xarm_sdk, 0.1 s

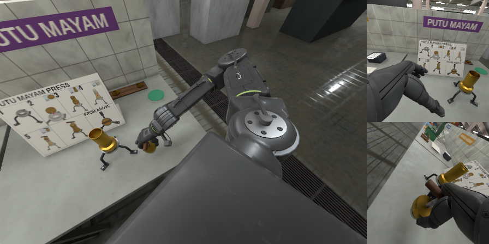R 365 -118 111, 0 0 -100, 62 78 0, 52, tips 13 10 105, 17 75 105, 3 74 105, -11 69 102, -23 70 92. L 442 271 281, 6 -70 -71, -100 -9 1, 81, tips 13 10 103, 18 -89 104, 3 -90 105, -11 -90 102, -24 -88 86. Base. Camera 101 -53 628, 38 -42 -82, -74 -68 0
right.set_servo_cartesian([365.3, -117.8, 111.1, -179.8, 0.2, 141.5])
right.set_gripper_position(544)
right.move_thumb(12.8, 10.4, 104.6)
right.move_index(17.5, 75.0, 105.2)
right.move_middle(3.1, 74.2, 105.0)
right.move_ring(-10.7, 68.8, 101.8)
right.move_little(-23.3, 70.2, 91.9)
left.set_servo_cartesian([441.9, 271.3, 280.9, 179.6, -45.0, -84.6])
left.set_gripper_position(850)
left.move_thumb(12.6, 10.3, 103.3)
left.move_index(17.7, -89.0, 104.3)
left.move_middle(3.3, -89.5, 105.3)
left.move_ring(-10.6, -90.1, 102.1)
left.move_little(-23.6, -87.9, 85.7)
base.move(0.0, 0.0, 0.0)

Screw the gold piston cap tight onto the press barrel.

right.set_servo_cartesian([391.4, -95.7, 162.6, -180.3, 0.2, 129.5])
right.set_gripper_position(384)
right.move_thumb(13.8, 35.4, 99.6)
right.move_index(17.5, 57.0, 104.2)
right.move_middle(4.0, 65.4, 104.1)
right.move_ring(-10.7, 68.4, 101.8)
left.set_servo_cartesian([441.9, 271.5, 280.8, 179.6, -45.0, -84.7])
base.move(0.1, 0.1, 0.0)
